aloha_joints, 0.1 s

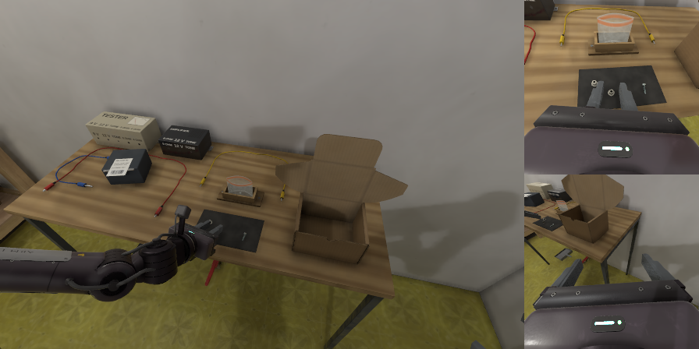R joints -5 122 -84 130 61 23 -112, 317 -363 144, 79 48 -38, 54 -84 5, 110. L joints 73 79 -125 129 23 -39 -106, 464 235 50, 81 -14 -57, -18 -98 0, 28. Torso joints 741. Base. Head 13 44. Camera 133 18 616, 70 16 -70, 22 -97 0
[1.266, 1.375, -2.181, 2.244, 0.394, -0.681, -1.858, 0.26, -0.083, 2.135, -1.460, 2.263, 1.068, 0.393, -1.954, 1.00, 0.741, 0.000, 0.000, 0.000, 0.225, 0.769]

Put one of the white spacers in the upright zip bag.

[1.211, 1.319, -2.158, 2.183, 0.427, -0.673, -1.853, 0.26, -0.082, 2.136, -1.459, 2.263, 1.067, 0.393, -1.953, 1.00, 0.741, 0.000, 0.000, 0.000, 0.225, 0.769]
